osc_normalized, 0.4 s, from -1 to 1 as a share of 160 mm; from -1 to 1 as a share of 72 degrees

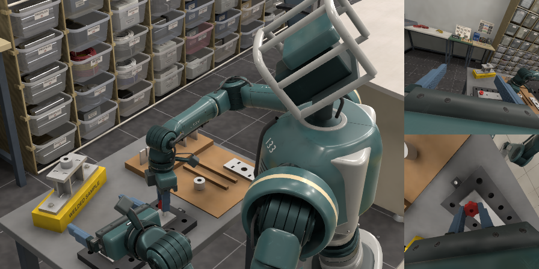R 435 -93 69, 0 0 -100, -63 78 0, 29. L 395 318 363, 87 -46 -18, -46 -89 3, 110. Base. Camera -78 1122 1124, 27 -80 -54, -95 -31 0

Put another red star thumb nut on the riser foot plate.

[0.000, 0.005, -0.037, 0.000, 0.000, 0.000, 0.98, 0.000, 0.000, 0.000, 0.000, 0.000, 0.000, -1.00, 0.000, 0.000, 0.000]
